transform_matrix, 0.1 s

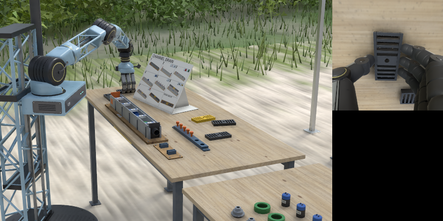R 236 895 24, 2 -2 -100, 48 -87 2, 51, tips 0 -39 176, 30 35 178, 0 35 178, -30 35 178. Base. Camera 989 -2410 925, -14 94 -30, 99 15 0
matrix: 0.875 0.484 0.016 0.236 0.484 -0.875 -0.017 0.895 0.006 0.023 -1.000 0.024; gripper: 0.051; thumb: 0.000 -0.039 0.176; index: 0.030 0.035 0.178; middle: 0.000 0.035 0.178; ring: -0.030 0.035 0.178
base: 0.000 0.000 0.000

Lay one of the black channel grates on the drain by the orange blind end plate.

matrix: 0.864 0.503 0.017 0.236 0.503 -0.864 -0.017 0.894 0.006 0.023 -1.000 0.031; gripper: 0.036; thumb: 0.000 -0.024 0.173; index: 0.030 0.027 0.177; middle: 0.000 0.027 0.177; ring: -0.030 0.027 0.177
